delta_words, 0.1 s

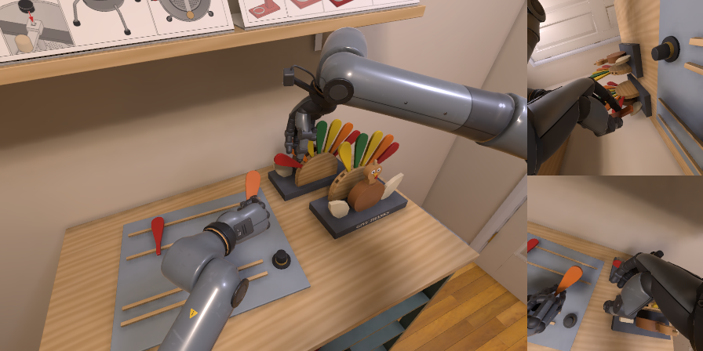R 57 333 479, -17 93 -33, -19 30 94, 37, tips 17 20 123, 26 73 124, 6 74 125, -13 40 66. L -58 444 410, -14 38 91, -98 9 -18, 0, tips 16 -36 123, 25 -59 124, 6 -45 64, -14 -43 56. Camera 592, -3 64 77, 100 5 0

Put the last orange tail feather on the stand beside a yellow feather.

R left 24 up 3 near 12 tipnear 6 cw 3 tipleft 5 open 1t500500500i500499500m500500500r500500500 L right 20 up 14 near 14 tipaway 8 cw 3 tipleft 3t505485495i499515494m500500500r500500500
